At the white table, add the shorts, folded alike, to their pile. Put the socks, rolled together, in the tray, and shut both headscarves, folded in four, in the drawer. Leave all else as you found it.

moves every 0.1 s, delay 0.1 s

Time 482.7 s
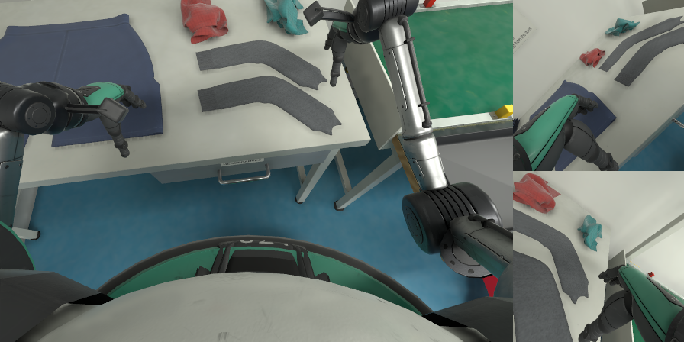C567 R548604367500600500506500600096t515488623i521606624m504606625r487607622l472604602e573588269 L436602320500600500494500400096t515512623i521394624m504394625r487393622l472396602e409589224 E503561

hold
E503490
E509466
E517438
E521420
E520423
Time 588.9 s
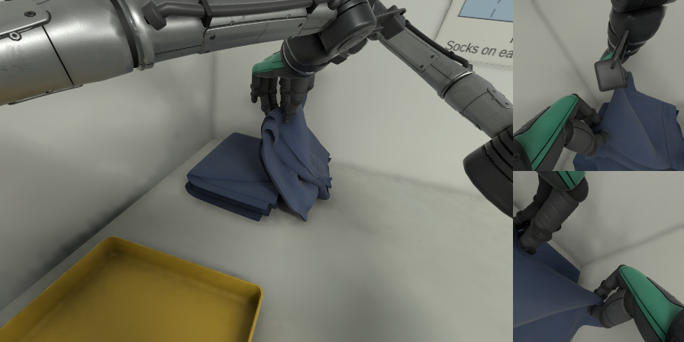C530 R527531398503593538411485542004t517530624i521548625m506549626r487549623l472549609e572518298 L516531361508595532540526412002t517467624i522448626m504451626r487453622l472412610e461510266 E483509

R483514504499499503500 L484513505493495500500
R481515505 L481515505493495500500
R479516505500499502500 L480516506493495501500
R479516505500499503500 L479516506492495501500
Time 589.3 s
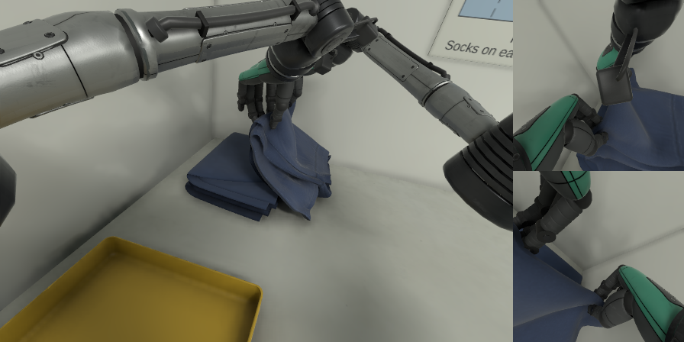C530 R520536400500593537410483541004t517530624i521548625m506549626r487549623l472549609e568520299 L510536363507597523546518413002t517467624i522448626m504451626r487453622l472412610e463513267 E483509

R480516505500499503500 L481516506492494501500
R481516506500499503500 L480516506493494501500
R480516505501499504500 L480516506495495501500
R479516505502499504500 L479515506496496501500
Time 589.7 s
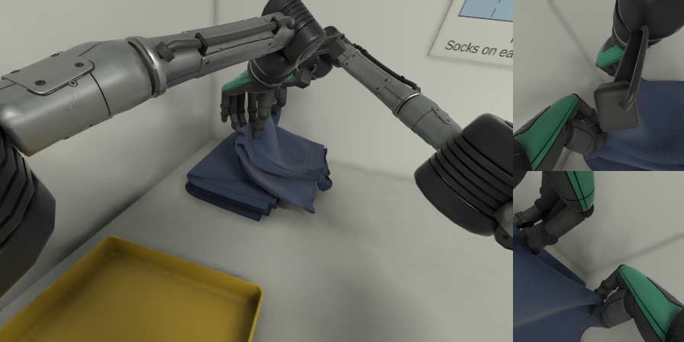C530 R512543402496593536411480540004t517530624i521548625m506549626r487549623l472549609e562523301 L502543365504599513552509415002t517467624i522448626m504451626r487453622l473412610e467516267 E483509

R480516505502498504500 L480516506496496501500
R480516505502498504500 L480515505496496501500
R480516505502498504500 L480516505497496501500
R481517505503499504500 L480516505497497501500
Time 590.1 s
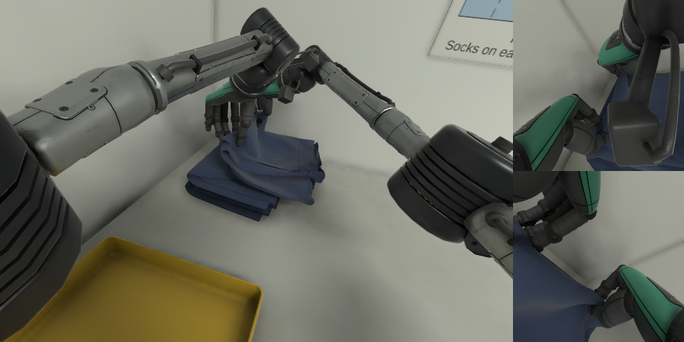C530 R504550404490592538411474538004t517530624i521548625m506549626r487549623l472549609e556527301 L493550368503600508557505418002t517467624i522448626m504451626r487453622l472412610e469519268 E483509

R483515504503499504500 L483515505
R486515503502499503500 L486514504
R489511503502499502500 L489511503
R491510502 L491509502
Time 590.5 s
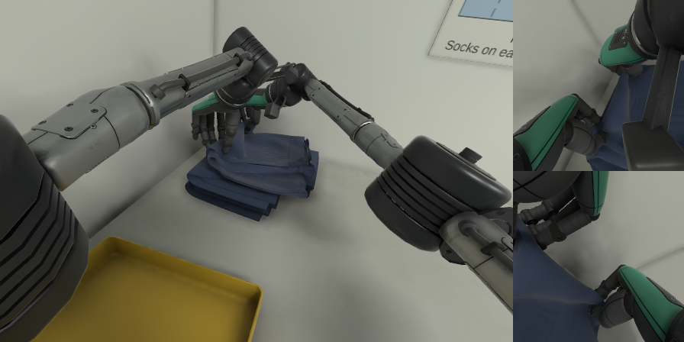C530 R497556406485590541412469535004t517530624i521548625m506549626r487549623l472549609e550530301 L486556370501600505559503419002t517467624i522448626m504451626r487453622l472412610e468522269 E483509

R495505501501500501500 L495505501
hold
hold
hold
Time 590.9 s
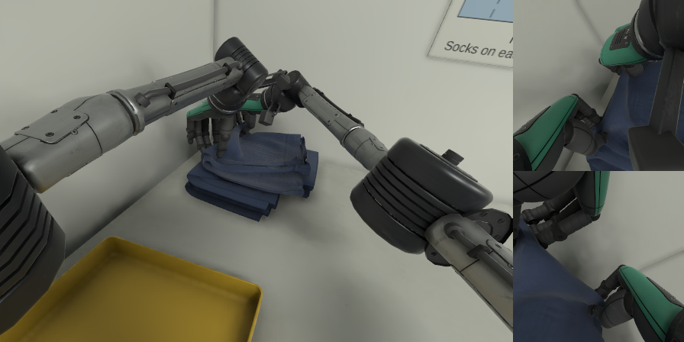C530 R495559407483589542412467535004t516530624i521548625m506549627r487549623l472549609e547531301 L484559370501600505559503419002t517467624i522448626m504451626r487453622l472412610e464524270 E483509

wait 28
Lt502470487
Rt502525491i499491496m499495496r499504500l499506501 Lt501478491i498513494m501503496r499493501l500501500
Rt500506498i500512502m498511500r500513500l498517502 Lt499497498i499494499m500487499r499481501l501508501
Rt499490500i500521501m498526501r500525500l499524501 Lt498513501i500478500m500478501r500472500l500508500
Rt499486500i500523500m499520499r500519499l501522499 Lt498518501i499479499m500476500r500480500l501506499
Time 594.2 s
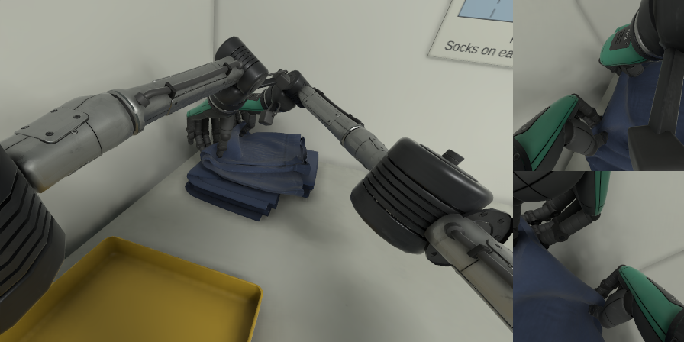C530 R495559407483589542412467535006t516531624i522551626m505553627r487554623l471555610e547531301 L484559370501600505559503419004t517466623i522446626m504447626r487447623l472417611e464523270 E483509

Rt500483501i498519499m499513498r501511498 Lt498519501i499480498m500484499r500488499l500501498
Rt500487500i499511499m500507498r501506499l502507499 Lt500508500i499491499m500493499r501495499
Ri499504499m500504499 Lt500501500i500497500
Rt501493500m500502500r500503500 Li500501501
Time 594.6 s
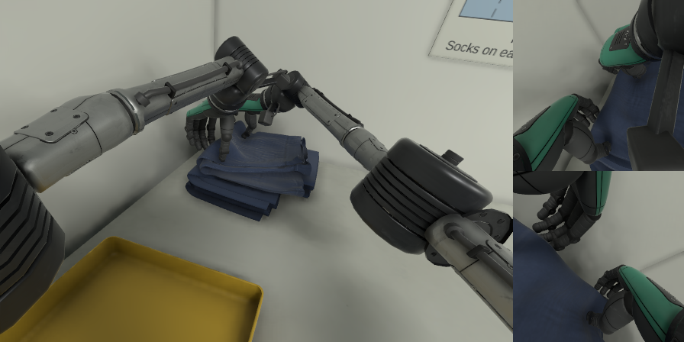C530 R495559407483589542412467534043t514517624i520576626m504574625r488574622l472577609e547531301 L484559370501600505559503419046t515484624i521422625m504424625r487425622l473422610e464523270 E483509

R501501500 Lr500499500
Rt501496500
Rt501497500
hold
Rt502498501
hold
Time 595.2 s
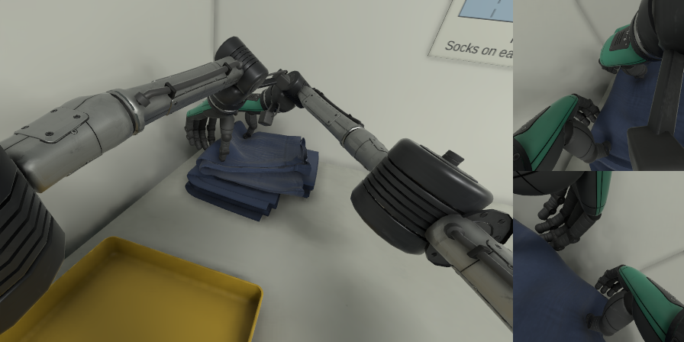C530 R495559407483589542412467534046t515516624i520577625m504576625r488577622l473578609e547531301 L484559370501600505559503419044t515483624i521423626m504423625r488423622l473421610e464523270 E483509

Rt502498501
Rt502498501
Rt502498501
hold
Rt502498500 L501499500
hold
Rt502498500
hold
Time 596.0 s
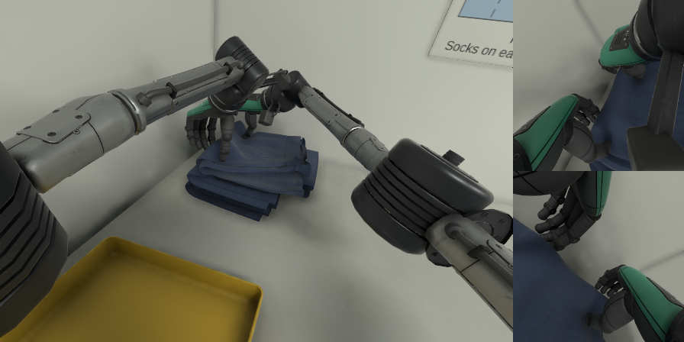C530 R495559407483589542412467535045t515517624i520577625m504576625r488577622l473578609e547531301 L484559370501600505559503419044t515483624i521423626m504423625r488423622l473421610e465523270 E483509

hold
Rt502499500
R499500500501500500500 L498499500
R497499499502501501500 L496498499501501500500e486494502
R494497498503501501500e522503502 L493496499502502499500e475493502
R492493496504501502500e523501502 L491494498503502499500
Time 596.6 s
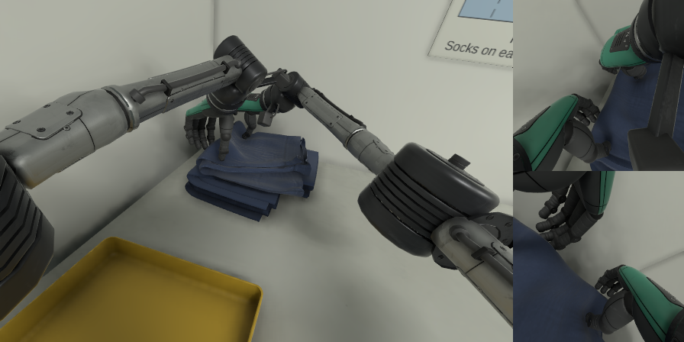C530 R494559407484588544412467535045t515516624i520577625m504576625r488577622l473578609e550532301 L484558370501600506558504419044t515483624i521423626m504423625r488423622l473421610e463523270 E483509

R493491495503501501500 L491492497503502499500
R496487495502501501500t500501500 L494488497
R498486496t499501500 L497486497502501499500
R499485497501500500500 L498486498
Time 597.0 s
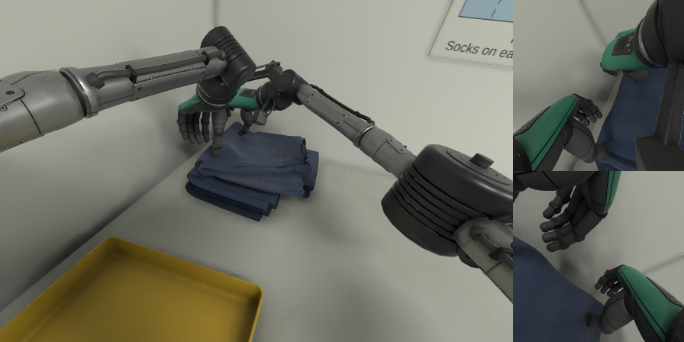C530 R492555405483587547413465534045t516516624i520577625m504576625r488577622l473578609e557532302 L481555369503600509557506418044t515483624i521423626m504423625r488423622l473421610e453520270 E483509

R499487498501500500500t499501500 L497487498502500500500
R499489498 L498490499501500500500
R500492498 L499493499
hold
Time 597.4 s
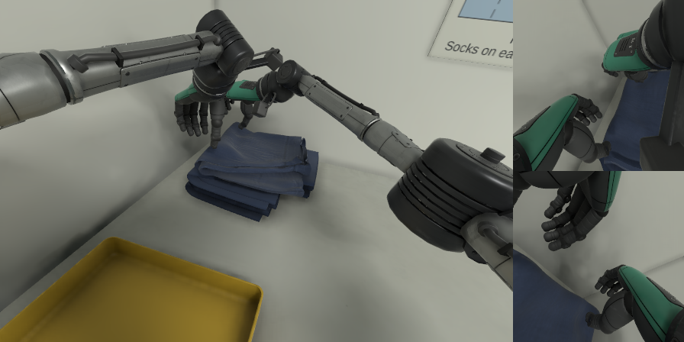C530 R492550405483586548413464534044t515517624i520577625m504576625r488577622l473578609e558530302 L480550369503599511556508418044t515483624i521423626m504423625r488423622l473421610e450518270 E483509

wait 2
R500500500
L501499499
R505496497499500499500 L503496498
R512491493498501498500 L506492497501502500500
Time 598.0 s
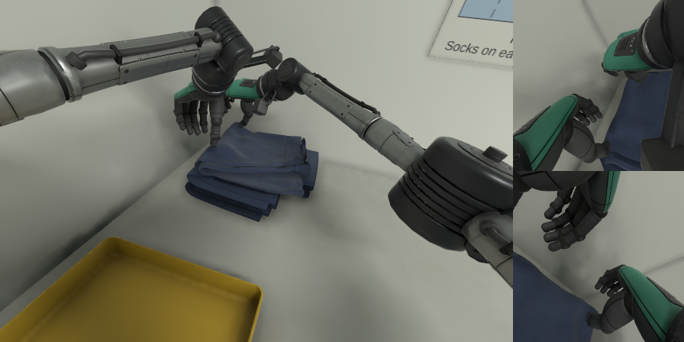C530 R492549404483586548413464534044t515517624i520577625m504576625r488577622l473578609e558530302 L480550369503599511556507418044t515483624i521423626m504423625r488423622l473421610e450518269 E483509

R522484489497503497500 L509486495501503500500
R528479485496503497500 L512482493501504500500
R531476483495503496500 L513480492501504500500
R532477483494503496500 L514481492501504501500
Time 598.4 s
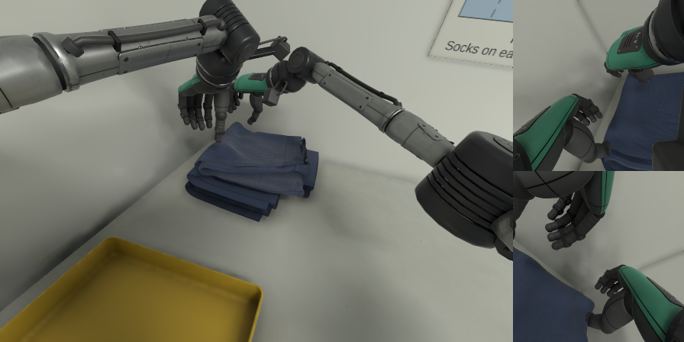C530 R499544401488588545413468538044t515517624i520577625m504576625r488577622l473578609e567526301 L483545367504599512554508416044t515483624i521423626m504423625r488423622l473421610e450516269 E483509

R533483482494505497500 L514484491501505501500
R535488481495506498500 L516487489501506501500
R536492480495507499500e536492487 L518490488500506500500
R536494479495507499500 L519493487500506500500
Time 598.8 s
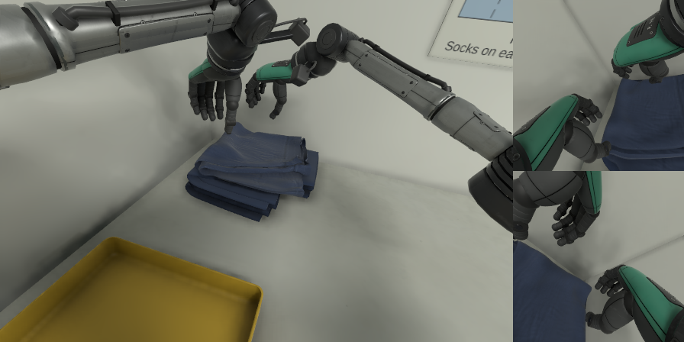C530 R512537393494592539415475545044t515517624i520577625m504576625r488577622l473578609e580522297 L489539364503599513548510413044t515483624i521423626m504423625r488423622l473421610e450513268 E483509

R536494478494507500500 L520494486500507501500
R536495479494507500500 L519495485500507501500
R536495479494508500500 L519494486500507501500e498493498
R536495479495508499500 L519495486500507501500
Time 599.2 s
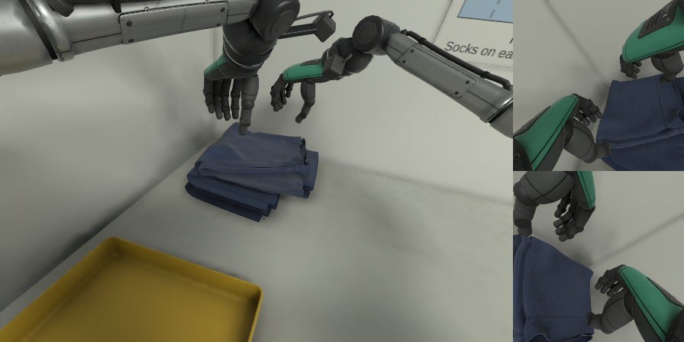C530 R527535385498594533419479555044t515517624i520577625m504576625r488577622l473578609e593521291 L497536359504599513539511409044t515483624i521423626m504423625r488423622l473421610e449511268 E483509

R536495478495507500500 L520494486500507501500
R536495479495507500500 L520495485500507501500
R536495479495507500500 L520495486500507501500e502493497
R536494479495507499500 L520495486500507501500e503488495
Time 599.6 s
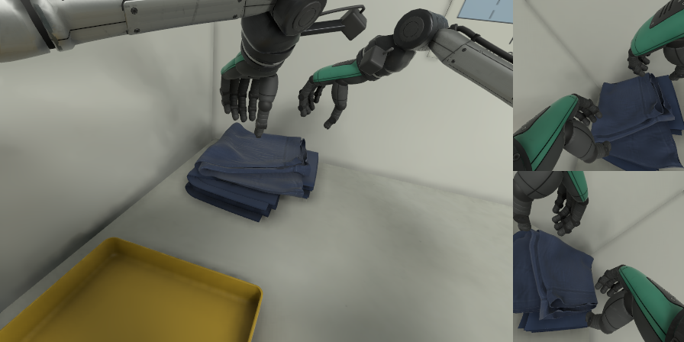C530 R542534376501596527426483565044t515517624i520577625m504576625r488577622l473578609e604522284 L504534353504599513530512405044t515483624i521423626m504423625r488423622l473421610e449509267 E483509

R536494479494507500500 L520494486500507501500e503490495
R536495479494508500500 L519494486500507501500e503494497
R530497483495506500500 L516496488500506500500e502497499
R522497487497505499500 L512497491500504500500
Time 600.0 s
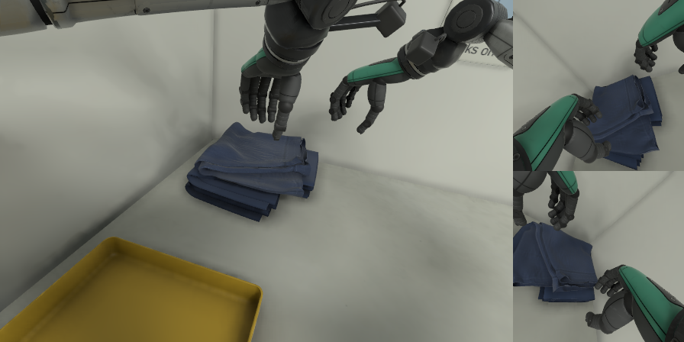C530 R556532367503598520433488573044t515517624i520577625m504576625r488577622l473578609e612523277 L513532348503599513521512403044t515483624i521423626m504423625r488423622l473421610e450506265 E483509

R512498493 L506498495500502500500
hold
hold
hold
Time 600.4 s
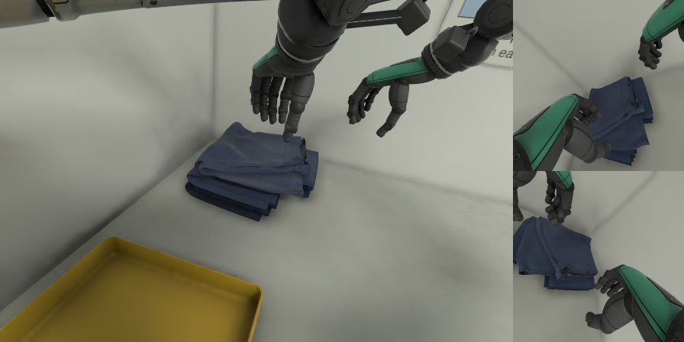C530 R563531364505598517436490576044t515517624i520577625m504576625r488577622l473578609e614523274 L516531345504599513517512402044t515483624i521423626m504423625r488423622l473421610e451505265 E483509

B498499499
B492495497
B482490494
B472484491
